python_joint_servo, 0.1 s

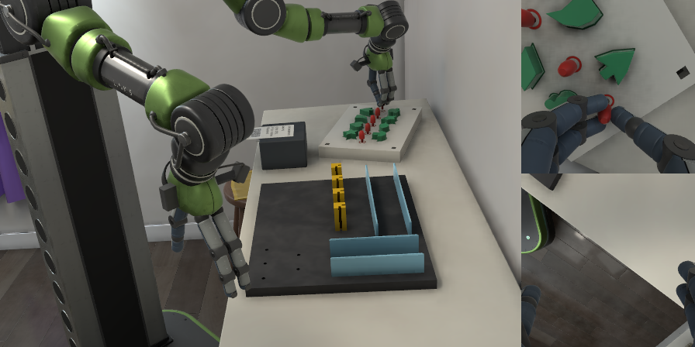R joints -8 58 17 6 -115 9, 665 -123 174, 0 0 -100, 100 0 0, 126, tips 0 -75 146, 12 74 147, -12 74 147. L joints 70 27 56 -38 -85 -81, 209 753 63, 4 3 -100, -96 28 -3, 2, tips 0 10 145, 12 -9 146, -12 -9 146. Torso joints 744. Base. Camera 1334 -499 656, -73 53 -42, 63 77 -11
right.servo_j([-0.145, 1.017, 0.302, 0.103, -2.010, 0.156])
right.gripper.move(0.126)
right.move_thumb(0.000, -0.075, 0.146)
right.move_index(0.012, 0.074, 0.147)
right.move_middle(-0.012, 0.074, 0.147)
left.servo_j([1.219, 0.466, 0.985, -0.669, -1.490, -1.418])
left.gripper.move(0.002)
left.move_thumb(0.000, 0.010, 0.145)
left.move_index(0.012, -0.009, 0.146)
left.move_middle(-0.012, -0.009, 0.146)
torso.move(0.744)
base.move(0.000, 0.000, 0.000)

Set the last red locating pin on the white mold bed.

left.servo_j([1.217, 0.460, 0.987, -0.674, -1.482, -1.409])
left.gripper.move(0.001)
left.move_thumb(0.000, 0.003, 0.142)
left.move_index(0.012, -0.004, 0.144)
left.move_middle(-0.012, -0.002, 0.143)
